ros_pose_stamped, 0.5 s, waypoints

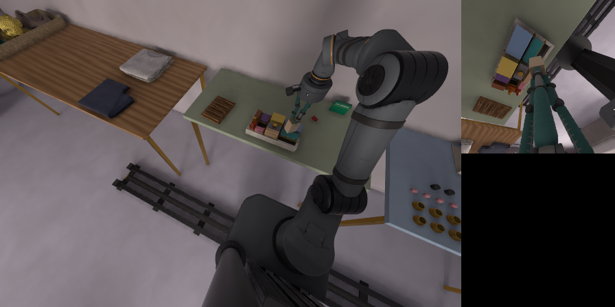R 551 125 200, -1 0 -100, -27 -96 1, 17. Base. Camera -2 196 752, 42 20 -89, 43 -90 0
pose: {position: {x: 0.5506, y: 0.1248, z: 0.2004}, orientation: {x: 0.991, y: -0.136, z: -0.005, w: 0.002}}
gripper: {position: 0.0172}
base: {forward: 0.0000, left: 0.0000, turn_left: 0.000}

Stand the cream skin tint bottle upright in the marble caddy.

pose: {position: {x: 0.5710, y: 0.2452, z: 0.2104}, orientation: {x: 0.900, y: -0.436, z: -0.001, w: -0.003}}
gripper: {position: 0.0099}
base: {forward: 0.0001, left: 0.0003, turn_left: 0.000}
